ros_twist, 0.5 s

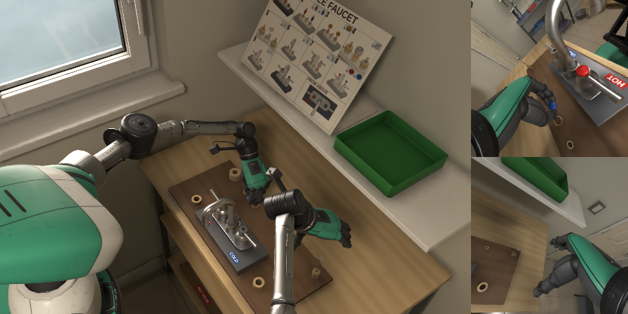R 570 27 327, 0 0 -100, 100 0 0, 96, tips 15 -12 123, 21 106 124, 4 106 125, -13 107 122, -28 104 102. L 539 365 91, 0 1 -100, -10 99 1, 14, tips 15 -30 124, 24 -59 126, 6 -59 125, -10 -41 58, -21 -41 53. Base. Camera 195 -479 1237, 22 65 -73, 95 -31 2

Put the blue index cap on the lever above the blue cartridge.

right_twist: {linear: {x: 0.000, y: 0.000, z: 0.000}, angular: {x: 0.00, y: 0.00, z: 0.00}}
right_gripper: {position: 0.096}
right_thumb: {thumb_x: 0.000, thumb_y: 0.000, thumb_z: 0.000}
right_index: {index_x: 0.000, index_y: 0.000, index_z: 0.000}
right_middle: {middle_x: 0.000, middle_y: 0.000, middle_z: 0.000}
right_ring: {ring_x: 0.000, ring_y: 0.000, ring_z: 0.000}
right_little: {little_x: 0.000, little_y: 0.000, little_z: 0.000}
left_twist: {linear: {x: -0.041, y: -0.149, z: 0.083}, angular: {x: 0.00, y: 0.01, z: -1.10}}
left_gripper: {position: 0.000}
left_thumb: {thumb_x: 0.000, thumb_y: 0.000, thumb_z: 0.000}
left_index: {index_x: 0.000, index_y: 0.000, index_z: 0.000}
left_middle: {middle_x: 0.000, middle_y: 0.000, middle_z: 0.000}
left_ring: {ring_x: 0.000, ring_y: 0.000, ring_z: 0.000}
left_little: {little_x: 0.000, little_y: 0.000, little_z: 0.000}
cmd_vel: {linear: {x: 0.000, y: 0.000}, angular: {z: 0.000}}
